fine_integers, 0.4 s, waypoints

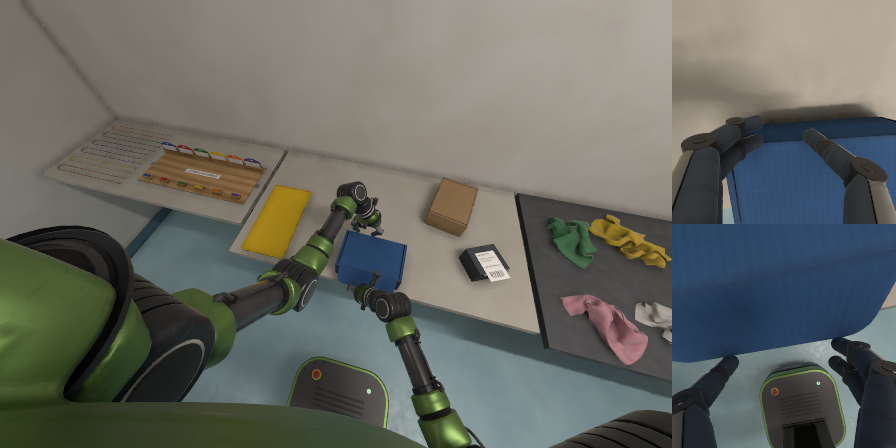R 416 -14 833, 37 -2 -93, -12 -99 -2, 100, tips 0 -59 145, 12 59 146, -12 57 147. L 646 39 893, 17 1 -98, -21 -98 -5, 43, tips 0 30 145, 12 -30 146, -12 -30 146. Base. Head 15 55. Camera 103 18 1698, 55 15 -82, 26 -97 0
41610,-1376,83326,-30786,1938,-5915,10001,0,-5922,14521,1152,5884,14627,-1151,5695,14694,64575,3881,89350,-30819,3281,-2672,4294,0,2997,14508,1152,-3003,14634,-1151,-3011,14621,0,0,0,2610,9590

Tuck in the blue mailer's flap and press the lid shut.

44500,-1364,86781,-30751,1867,-5955,9837,0,-5876,14532,1151,5617,14704,-1151,5754,14640,64532,3881,89312,-30819,3292,-2648,4304,0,3109,14480,1152,-3011,14626,-1151,-3002,14613,1,-14,-1,2637,9602
